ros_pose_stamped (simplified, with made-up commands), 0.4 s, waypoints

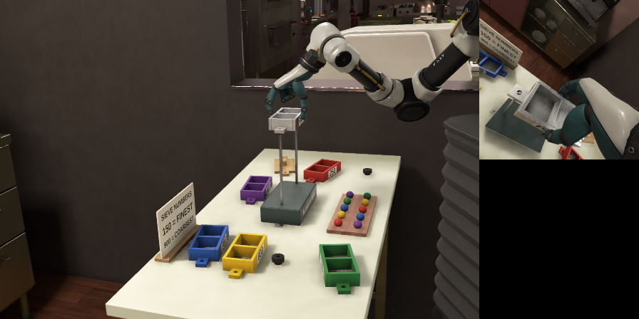R 441 -403 1039, -1 -1 -100, 89 -45 0, 66, tips 15 7 124, 24 88 125, 6 88 125, -10 43 56, -22 42 51. Base. Camera 763 993 1375, -12 -94 -31, -99 15 -5
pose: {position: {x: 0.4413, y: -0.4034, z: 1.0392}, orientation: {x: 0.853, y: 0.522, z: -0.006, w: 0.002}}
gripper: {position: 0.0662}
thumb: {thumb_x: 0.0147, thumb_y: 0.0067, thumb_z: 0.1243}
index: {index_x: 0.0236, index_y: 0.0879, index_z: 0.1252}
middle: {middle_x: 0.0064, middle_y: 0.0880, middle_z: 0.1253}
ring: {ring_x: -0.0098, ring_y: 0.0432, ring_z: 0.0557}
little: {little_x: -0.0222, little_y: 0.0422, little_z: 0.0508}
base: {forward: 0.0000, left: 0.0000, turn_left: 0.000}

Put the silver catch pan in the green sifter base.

pose: {position: {x: 0.4417, y: -0.4036, z: 1.0282}, orientation: {x: 0.852, y: 0.523, z: -0.006, w: 0.002}}
gripper: {position: 0.0515}
thumb: {thumb_x: 0.0166, thumb_y: 0.0429, thumb_z: 0.1175}
index: {index_x: 0.0228, index_y: 0.0684, index_z: 0.1244}
middle: {middle_x: 0.0055, middle_y: 0.0701, middle_z: 0.1221}
ring: {ring_x: -0.0099, ring_y: 0.0425, ring_z: 0.0558}
little: {little_x: -0.0217, little_y: 0.0417, little_z: 0.0512}
base: {forward: 0.0000, left: 0.0001, turn_left: 0.000}
